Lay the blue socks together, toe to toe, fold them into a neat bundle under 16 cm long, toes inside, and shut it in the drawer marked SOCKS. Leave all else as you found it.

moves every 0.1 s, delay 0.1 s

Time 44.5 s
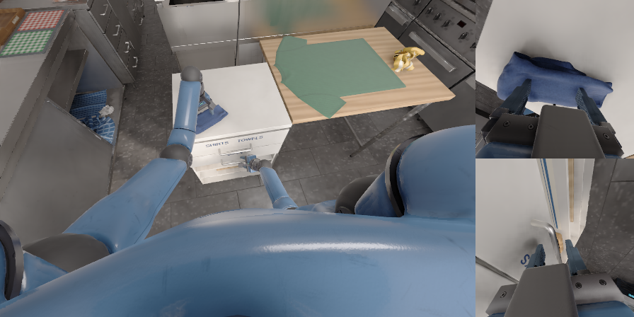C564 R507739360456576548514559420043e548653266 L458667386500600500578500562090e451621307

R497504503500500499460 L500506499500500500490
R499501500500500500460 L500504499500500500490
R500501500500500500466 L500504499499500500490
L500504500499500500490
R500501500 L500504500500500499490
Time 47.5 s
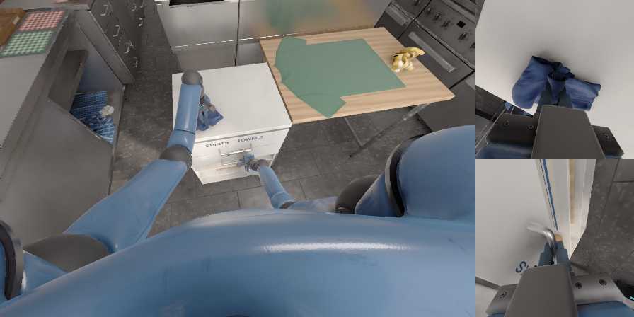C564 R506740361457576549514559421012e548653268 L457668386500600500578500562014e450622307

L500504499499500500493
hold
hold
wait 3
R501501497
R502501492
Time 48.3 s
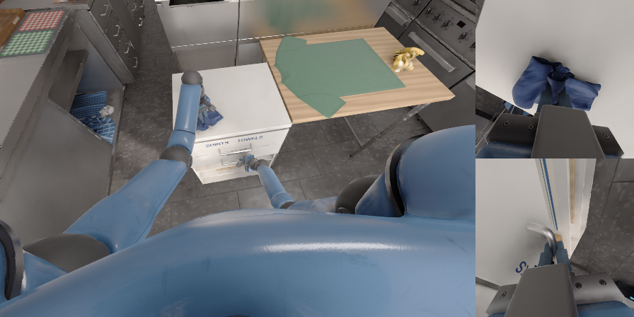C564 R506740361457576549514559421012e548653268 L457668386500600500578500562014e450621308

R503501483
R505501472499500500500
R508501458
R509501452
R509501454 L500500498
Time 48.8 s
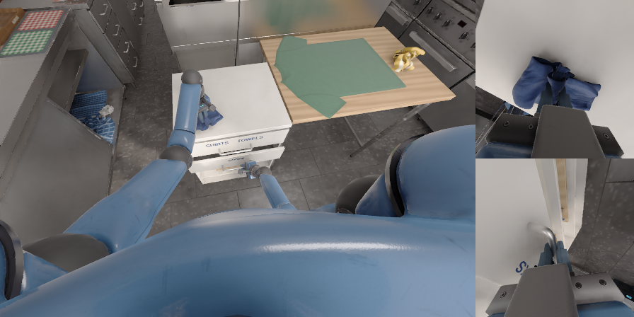C564 R509740348457576549514559421012e550653257 L458668386500600500578500562014e450621307

R509501455 L500494499500500500500
R509501454 L500484500501500500500
R509501452 L500473500503500500500
R510501451 L501464500510500499500
R510501451 L501460499516500499500
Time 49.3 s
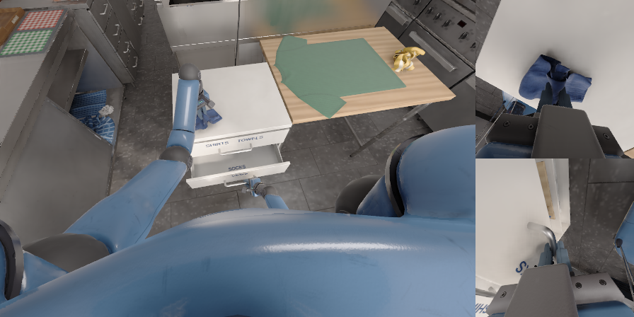C564 R514740321457576549514559421012e559649230 L458657386501600507578495562014e450623305

R509501453 L500462498517500499500
R509501456 L500468499514500499500
R508501464 L501478500510500499500
R506501471 L501487501506500499500
R504501479 L501494501
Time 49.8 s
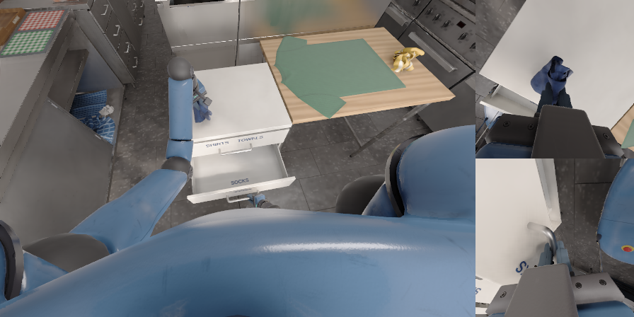C564 R518740301457576549514559421012e571643220 L458643386503595530578479559014e450629301

R503501487
R502501492 L501500500
hold
hold
hold
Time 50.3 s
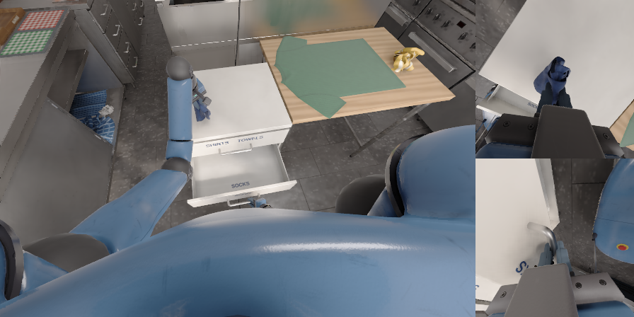C564 R518740298457576549514559421012e574642219 L458642386503595530578479559013e450629300

hold
L501499500501500500500
L502499500
hold
hold
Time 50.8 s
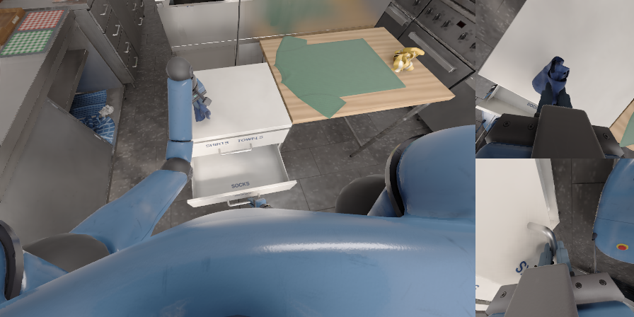C564 R518740298457576549514559421012e574642219 L458642386503595531578478559013e450629300

hold
hold
L506500496502501500500
L512500491504503500500
L522501482504506500500
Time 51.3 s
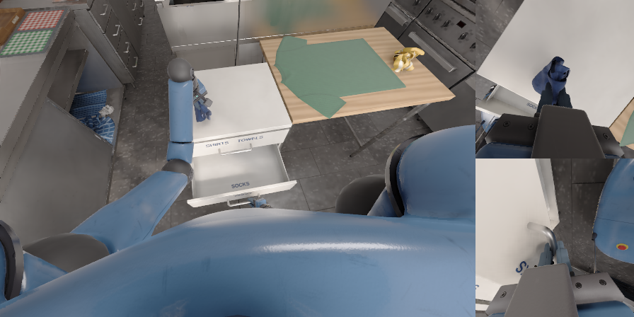C564 R518740298457576549514559421012e574641219 L459642384503594533578477558013e451630299

L531502474505508499500
L540503465507510499500
L546503460507512499500
L549503457505513499500
L551504457502514499500
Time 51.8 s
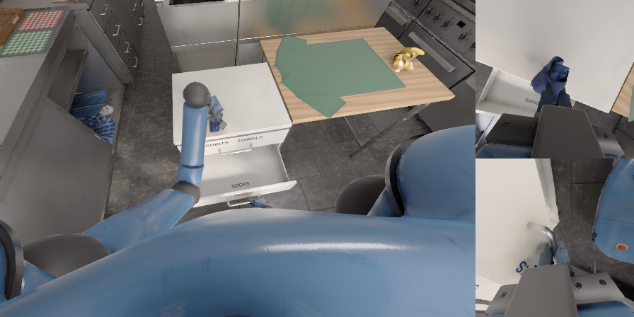C564 R518740298457576549514559421012e574642219 L479644367511590542587471540013e456640284

L551507458500514499500
L550512459498513499500
L548522462494512501500
L544533468490511503500
L537546478486509504500
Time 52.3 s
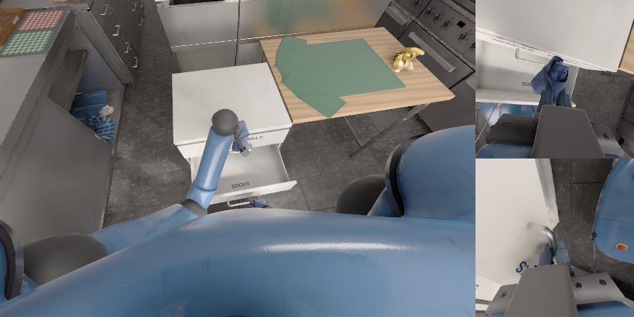C564 R518740298457576549514559421012e574641219 L507654343519593532595474519013e463646269

L530556486483507506500
L522561494483504507500
L516563500485502506500
L513564502490501503500
L512564503495500500500
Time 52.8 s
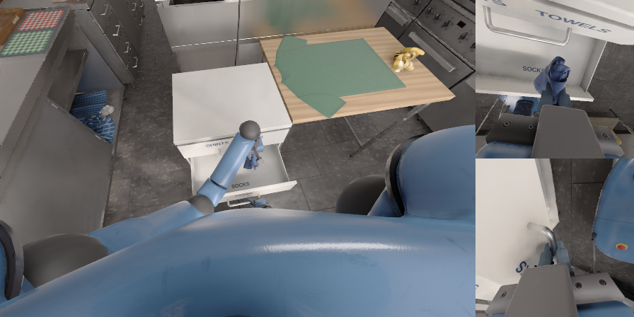C564 R518740298457576549514559421012e574641219 L519684340511599504598489517013e468643272

L512564503499500498500
L512563503501500496500
L510558503502500495500
L505550502502500493500
L495539500503500489500
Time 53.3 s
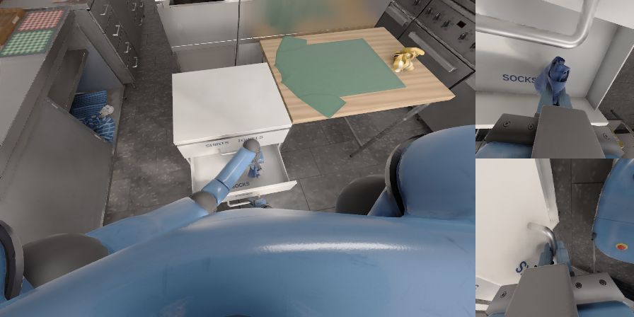C564 R518740298457576549514559421012e574641219 L525720340518598503597482518013e470641275

L484528499504500484500
L477521497504500481500
L475517496504500479500
L475514496504500479500
L476513496504500481500
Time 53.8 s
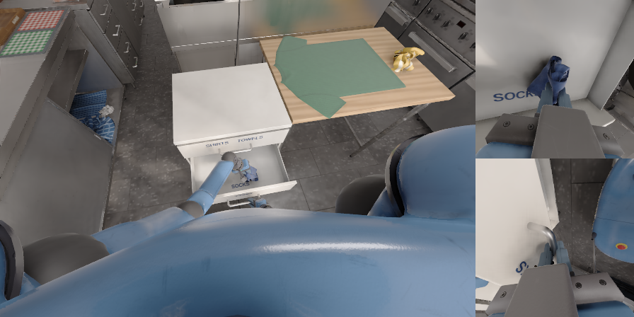C564 R518740298457576548515559421012e574641219 L515731339547588508586452516013e459647268

L477513496504500482500
L478512496504500483500
L479511496504500483500
L481510497503500484500
L485507498503500488500
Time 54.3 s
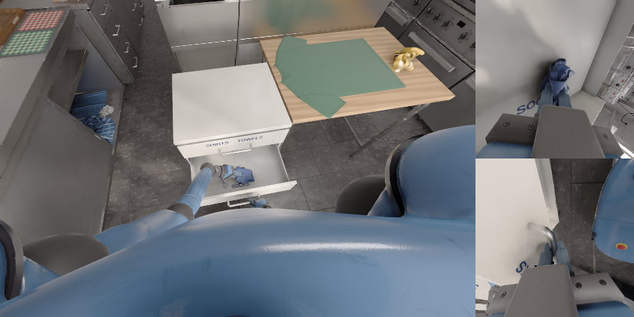C564 R518740298457576548514559421012e574641219 L502738336573567513565425512013e450649267

L491504499502500493527
L496501499
L499499499500500499500
hold
hold
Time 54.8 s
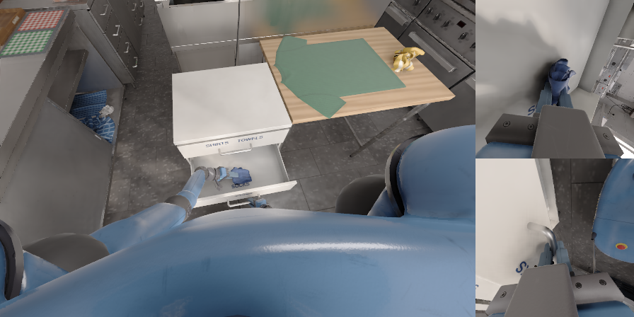C564 R518740298457576548514559421012e574641219 L498739336579559514558419511024e447646273

hold
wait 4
L499500500
L495498500500500501500
L490496498500500502500
L481493496499500504500
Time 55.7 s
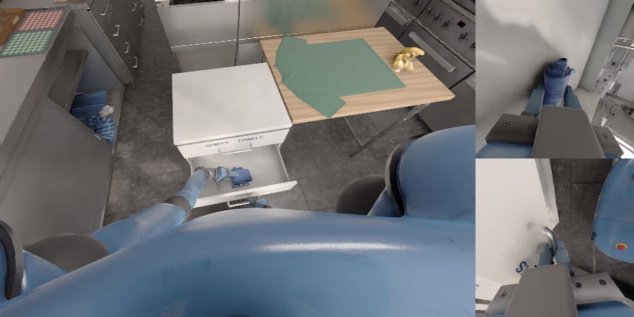C564 R518740297457576548514559421012e574641219 L497739336579560514559420511040e446648270

L474488495499500507505
L473481494498500509500
L477474494497501511518
L483465495497501514500
L488458495497500517515
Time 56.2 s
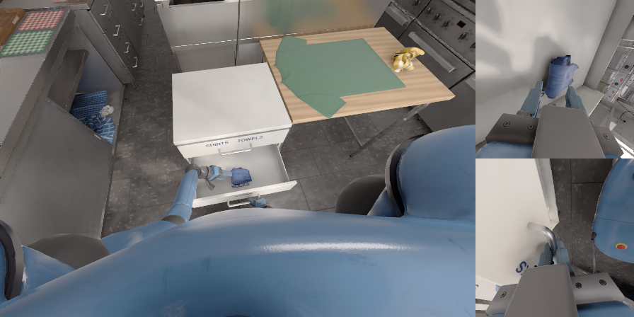C564 R518740298457576548514559421012e574641219 L484729333568572512571431513058e444652252

L491453494497500519500
L491451495496500519507
L491456496496500516500
L493465497497501513500
L496476498498501509500
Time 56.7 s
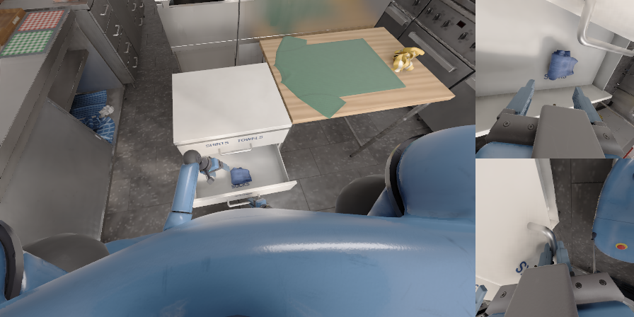C564 R518740298457576549514559421012e574641219 L478706330543590508588456517077e445653246

L498485499499500506500
L499492499499500503500
L500497500499501501503
hold
L501500500500500500500
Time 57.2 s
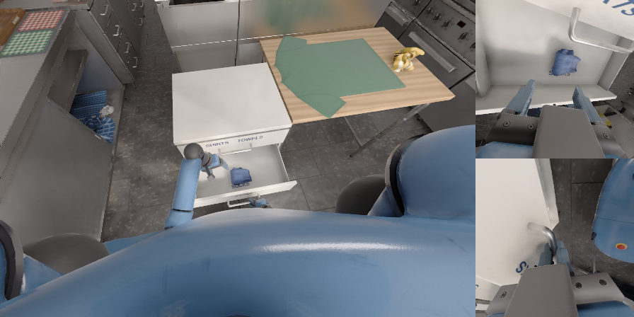C564 R518740298457576548514559421012e574641219 L477698330533594506593466517077e446653248

hold
hold
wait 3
L499501500
hold
hold
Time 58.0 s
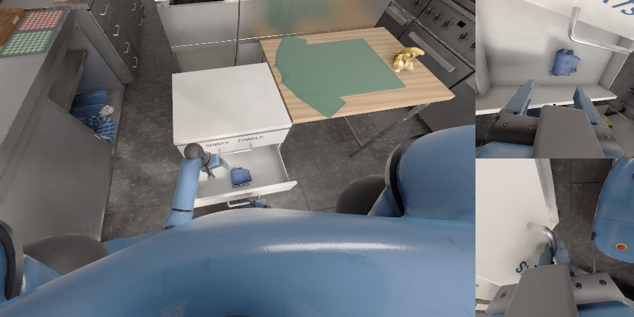C564 R518740297457576548514559420012e574641219 L477699330533594506593466517080e446653248

hold
R500501503
R499501509
R497501520
R495501530
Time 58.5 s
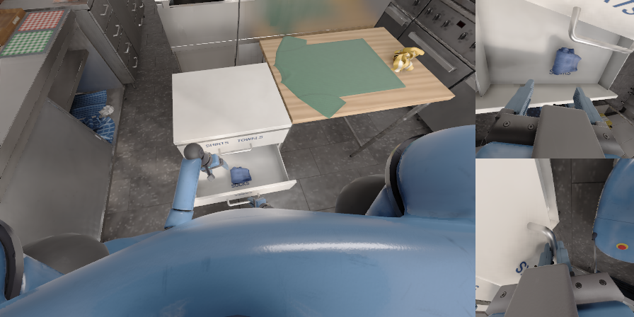C564 R517740300457576548515559420012e572642219 L477699330533594506593466517080e445653248

R493502541
R492502549
R491502553
R491502553
R491502554
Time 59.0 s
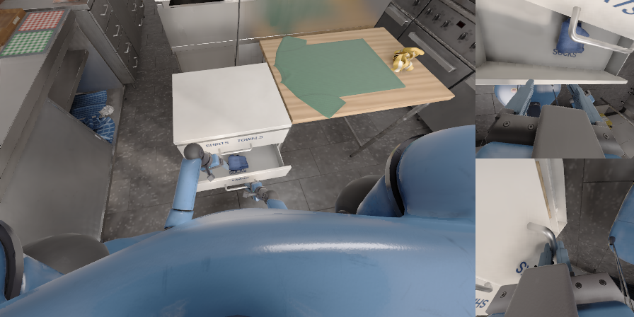C564 R513740323456576548515558420012e559649231 L477699330533594506593466517080e446653248

R490503554
R491503552
R491503548
R493503541
R494503533 L500500501
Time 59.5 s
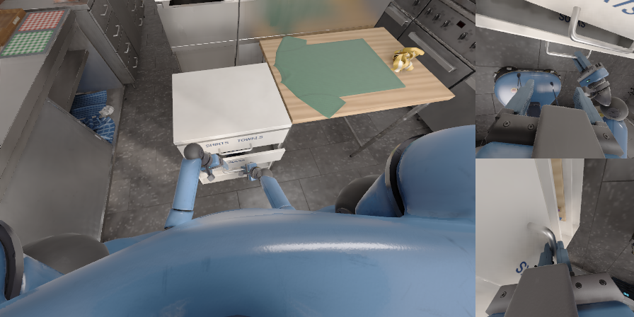C564 R508740353456576548514559420012e550653259 L477699330533594506593466517080e445653248

R496503523
R497503516
R498503510
R499503505499500500530
hold
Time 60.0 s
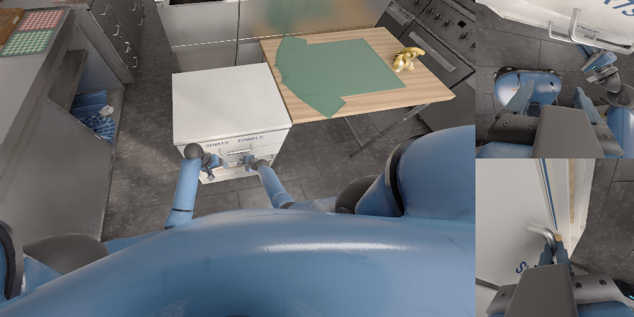C564 R507740361456576548514559420012e548653267 L477699329533594506593466517080e445653247

hold
hold
hold
hold
hold
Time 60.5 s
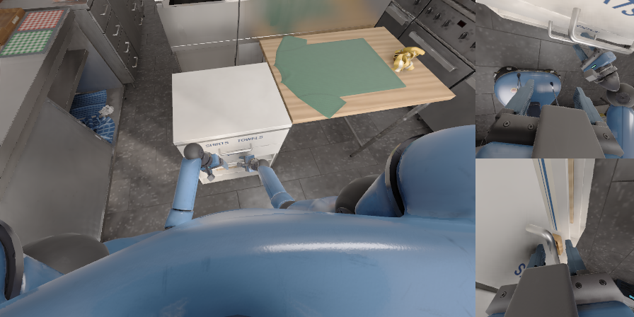C564 R506741361456576548514558420042e548652268 L477698330533594506593466517080e445653248

hold
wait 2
R500499501
R502496499
R504492496
R508486491
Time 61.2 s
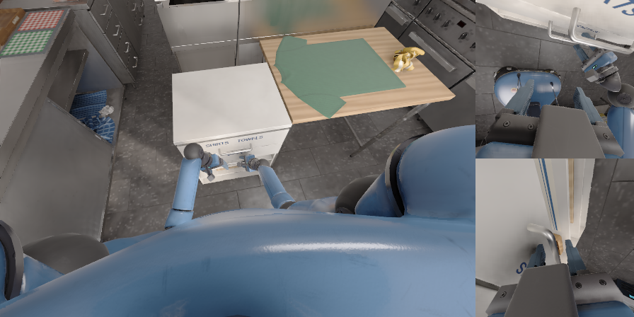C564 R507739360456576548514558420042e548653266 L477699329533594506593466517080e446653247

R513479486500500500511
R516473482
R518469480500500500522
R517471482
R513477485501500500525
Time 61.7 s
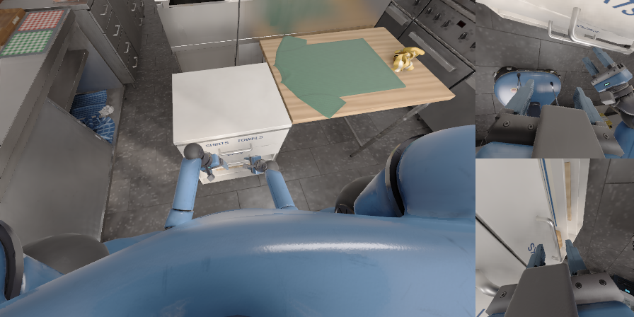C564 R516725351456576548514558420057e551653249 L477699330533594506593466517080e445653248

R509484490
R506490494500500500500
hold
hold
hold
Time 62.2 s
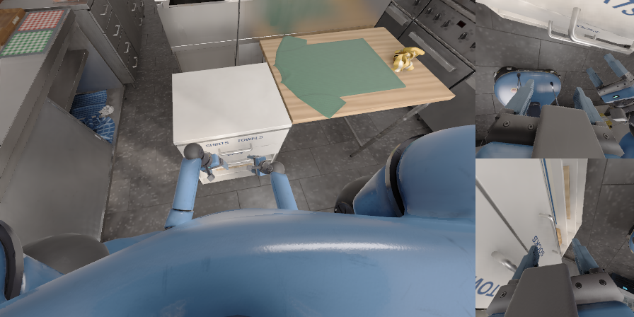C564 R518720348456576548514559420067e552652244 L477699330533594506593466517080e445653248

hold
hold
hold
hold
hold
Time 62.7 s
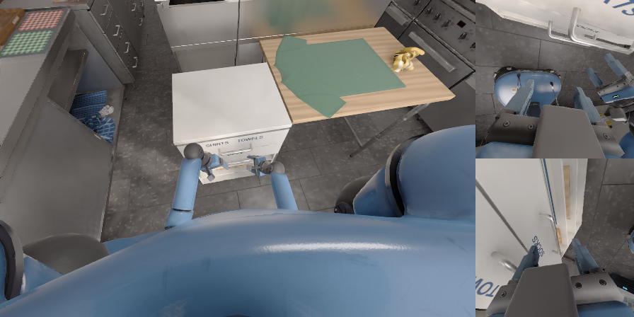C564 R518720348456576548514559420067e552652244 L477699330533594506593466517080e445653248

hold
hold
hold
hold
hold
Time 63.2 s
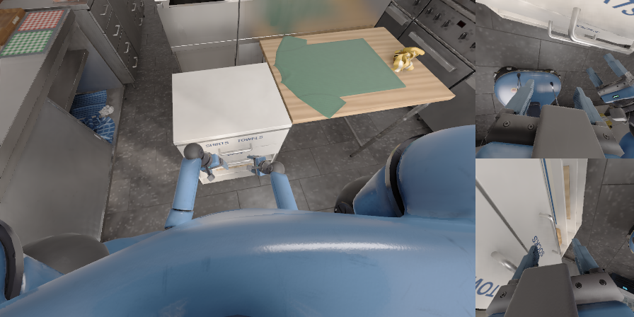C564 R518720348456576548514559420067e552652244 L477699330533594506593466517080e445653248

done
